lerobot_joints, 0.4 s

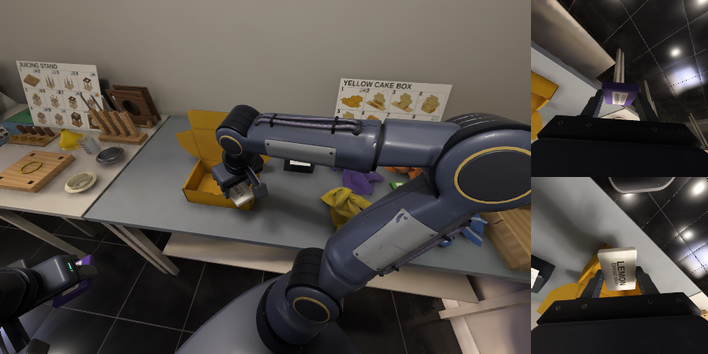R joints -29 -8 -5 116 -27 68 31, 349 -189 176, 26 0 -97, 0 100 0, 57. L joints -22 -15 4 124 -31 59 35, 342 190 176, 42 0 -91, 0 100 0, 57. Torso joints 383. Base. Head -37 48. Camera 34 -48 595, 53 -40 -74, -60 -80 0
{"right_j1.pos": -28.7, "right_j2.pos": -7.6, "right_j3.pos": -4.6, "right_j4.pos": 115.7, "right_j5.pos": -26.9, "right_j6.pos": 68.0, "right_j7.pos": 30.6, "right_grip.pos": 52, "left_j1.pos": -21.6, "left_j2.pos": -14.7, "left_j3.pos": 4.2, "left_j4.pos": 123.5, "left_j5.pos": -31.4, "left_j6.pos": 59.3, "left_j7.pos": 35.0, "left_grip.pos": 52, "t1.pos": 382.7, "forward.pos": 0.0, "left.pos": 0.0, "turn_left.pos": 0.0, "pan.pos": -37.0, "tilt.pos": 48.0}

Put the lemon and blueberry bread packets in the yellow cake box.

{"right_j1.pos": -28.7, "right_j2.pos": -7.6, "right_j3.pos": -4.6, "right_j4.pos": 115.6, "right_j5.pos": -26.8, "right_j6.pos": 68.0, "right_j7.pos": 30.5, "right_grip.pos": 49, "left_j1.pos": -21.6, "left_j2.pos": -14.7, "left_j3.pos": 4.2, "left_j4.pos": 123.5, "left_j5.pos": -31.4, "left_j6.pos": 59.2, "left_j7.pos": 34.9, "left_grip.pos": 50, "t1.pos": 382.8, "forward.pos": 6.1, "left.pos": 9.9, "turn_left.pos": -2.4, "pan.pos": -37.0, "tilt.pos": 48.0}
